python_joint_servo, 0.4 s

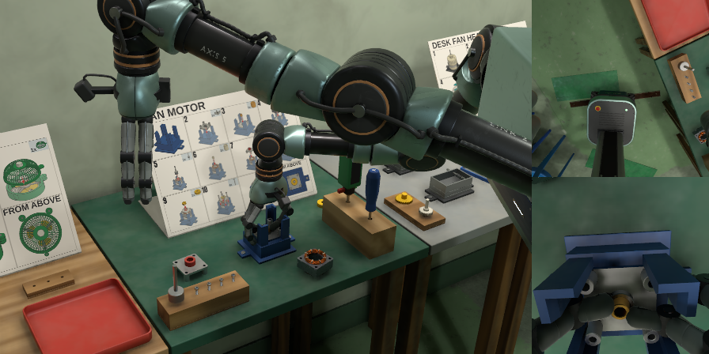R joints 8 36 81 35 -92 -35, 432 -475 46, 0 0 -100, 87 50 0, 24, tips 0 -13 130, 12 45 144, -12 11 131. L joints 99 -22 10 5 -107 114, 628 -10 473, 3 -2 -100, 2 -100 2, 126, tips 0 75 145, 12 -74 147, -12 -74 147. Torso joints 837. Base. Camera 480 893 964, -3 -87 -49, -100 2 1
right.servo_j([0.142, 0.621, 1.414, 0.609, -1.602, -0.611])
right.gripper.move(0.024)
right.move_thumb(0.000, -0.013, 0.130)
right.move_index(0.012, 0.045, 0.144)
right.move_middle(-0.012, 0.011, 0.131)
left.servo_j([1.728, -0.378, 0.175, 0.080, -1.870, 1.991])
left.gripper.move(0.126)
left.move_thumb(0.000, 0.075, 0.145)
left.move_index(0.012, -0.074, 0.147)
left.move_middle(-0.012, -0.074, 0.147)
torso.move(0.837)
base.move(0.000, 0.000, 0.000)

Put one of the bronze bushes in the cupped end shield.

right.servo_j([0.144, 0.618, 1.408, 0.607, -1.600, -0.615])
right.gripper.move(0.013)
right.move_thumb(0.000, -0.010, 0.128)
right.move_index(0.012, 0.051, 0.146)
right.move_middle(-0.012, 0.007, 0.129)
left.servo_j([1.721, -0.378, 0.188, 0.078, -1.875, 1.991])
